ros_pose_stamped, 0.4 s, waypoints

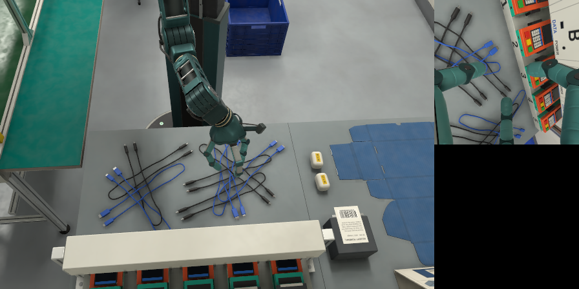R 421 340 205, 41 34 -85, 88 -39 27, 63, tips 0 -40 147, 34 20 147, -34 20 147. Base. Camera 887 429 1086, -50 -15 -85, -35 94 4
pose: {position: {x: 0.4206, y: 0.3396, z: 0.2048}, orientation: {x: -0.788, y: -0.551, z: -0.275, w: 0.023}}
gripper: {position: 0.0626}
thumb: {thumb_x: 0.0000, thumb_y: -0.0401, thumb_z: 0.1472}
index: {index_x: 0.0338, index_y: 0.0195, index_z: 0.1465}
middle: {middle_x: -0.0343, middle_y: 0.0198, middle_z: 0.1471}
base: {forward: 0.0000, left: 0.0000, turn_left: 0.000}

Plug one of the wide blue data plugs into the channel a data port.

pose: {position: {x: 0.4207, y: 0.3398, z: 0.1839}, orientation: {x: -0.789, y: -0.548, z: -0.278, w: 0.022}}
gripper: {position: 0.0636}
thumb: {thumb_x: 0.0000, thumb_y: -0.0404, thumb_z: 0.1471}
index: {index_x: 0.0344, index_y: 0.0200, index_z: 0.1467}
middle: {middle_x: -0.0348, middle_y: 0.0202, middle_z: 0.1472}
base: {forward: 0.0000, left: 0.0000, turn_left: 0.001}
